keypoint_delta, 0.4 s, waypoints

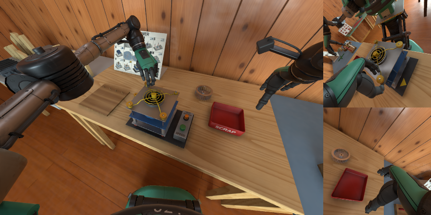R 348 261 275, 0 100 0, 63 0 78, 96, tips 15 -12 123, 21 106 124, 4 106 125, -13 107 122, -28 104 102. L -75 309 439, 0 100 1, -59 -1 80, 40, tips 15 -20 124, 24 -74 126, 6 -74 125, -10 -40 66, -21 -39 59. Base. Head 4 41. Camera 481, -1 75 66, 100 1 0

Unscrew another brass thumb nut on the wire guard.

R500500500 L500508500503500496498500503t500500500i500500500m500500500r500499500l500500500 B500500500
